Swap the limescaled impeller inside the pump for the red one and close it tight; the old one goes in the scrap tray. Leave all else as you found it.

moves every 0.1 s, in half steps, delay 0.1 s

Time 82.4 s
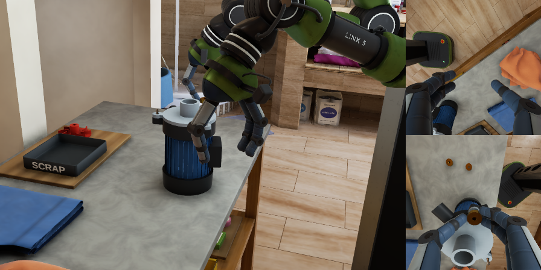C522 R509594536500600500599500485029t500477646i512522647m488523647e612545543 L516578420500600500414500449063t500541645i512460647m488460647e614545442

Rt500496500i500504500
hold
R501498501500512500500
R501498501500534500500
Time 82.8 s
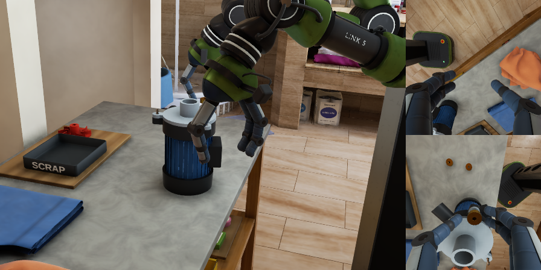C522 R509594536500600500599500485040t500471645i512528647m488528647e612545543 L516578420500600500414500449063t500541645i512460647m488460647e614545442

R503500503500554500500
R503500503500566500500
R501498501500558500500
hold
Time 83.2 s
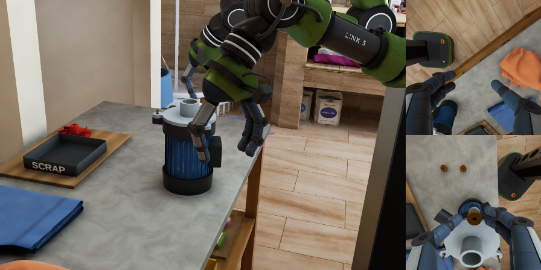C522 R509594536500600500590500457040t500471645i512528647m488528647e609545545 L516578420500600500414500449063t500541645i512460647m488460647e614545442

R503498500500516500500
R503500500
hold
hold
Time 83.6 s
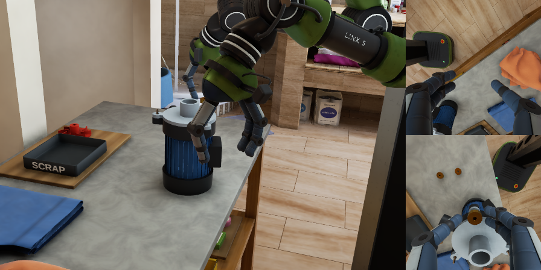C522 R509594536500600500585500447040t500471645i512528647m488528647e608546545 L516578420500600500414500449063t500541645i512460647m488460647e614545442

Rt500504500i500496500m500495499
Rt500505500i500495500m500494499
Rt500505500i500495500m500494500
Rt500505500i500495500m500495500
Rt500505500i500495500m500495500
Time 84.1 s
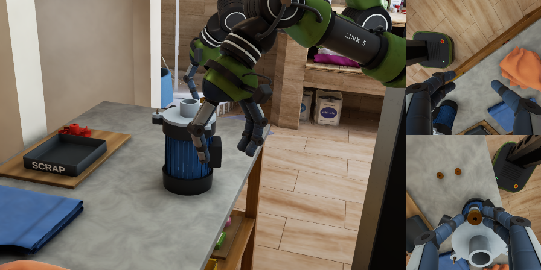C522 R509594536500600500585500447030t500476645i512523647m488523647e608546545 L516578420500600500414500449063t500541645i512460647m488460647e614545442

Rt500505500i500495500m500495500
Rt500505500i500495500m500495500
Rt500505500i500495500m500495500
Rt500499500i500495500m500499500
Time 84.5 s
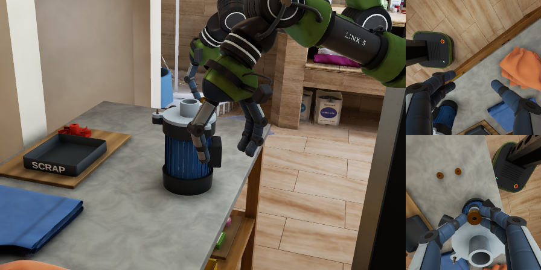C522 R509594536500600500585500447020t500481646i512518647m488518647e608546545 L516578420500600500414500449063t500541645i512460647m488460647e614545442

Rt500503499i500498499m500497499
Rt500508497i500495498m500493498
Rt500514494i500492496m500490496
R503498500501496501500i500491496m500490496 L502498507
